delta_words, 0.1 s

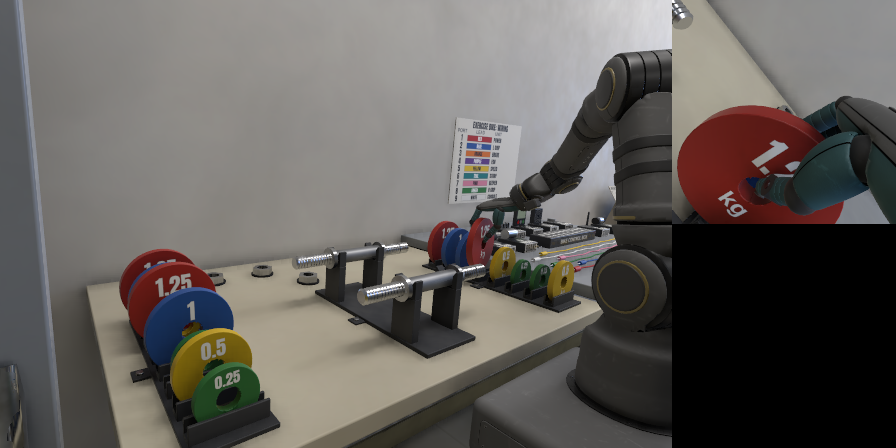R 356 181 917, -18 97 17, -71 -25 66, 7, tips 13 28 104, 20 48 105, 7 47 105. Base. Camera 301, 1 18 98, 100 -4 0

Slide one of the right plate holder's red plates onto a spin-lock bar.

R left 34 up 1 near 40 ccw 14 close 7t503528487i497487494m497487493 B500500500
